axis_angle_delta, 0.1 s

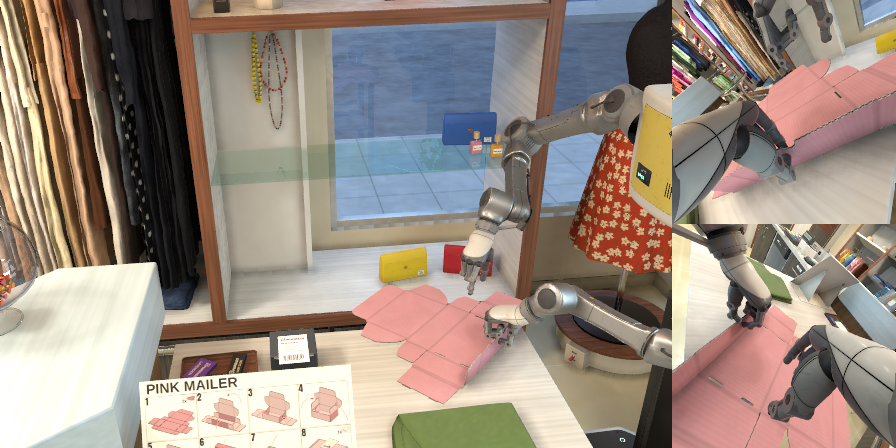R 479 -185 124, 0 -1 -100, 71 70 0, 43, tips 12 11 134, 16 92 135, 7 47 80, -11 44 71. L 478 -19 46, 11 -9 -99, -77 62 -14, 0, tips 18 -39 121, 20 -53 122, 7 -48 67, -11 -47 60. Base. Camera 1058 1336 1118, -11 -89 -45, -99 13 -3

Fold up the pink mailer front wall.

right position: 0.1 0.0 -0.3; rotation: 0.01 0.01 1.00 7.0; thumb: 0.0 0.0 0.0; index: 0.1 0.0 0.0; middle: 0.0 0.0 0.0; ring: 0.0 0.0 0.0
left position: -2.4 -1.4 -0.2; rotation: 0.01 0.01 1.00 7.5; thumb: 0.1 -1.6 -0.7; index: 0.3 1.6 -1.0; middle: 0.0 0.0 0.0; ring: 0.0 0.0 0.0
base: 0.0 0.0 0.0
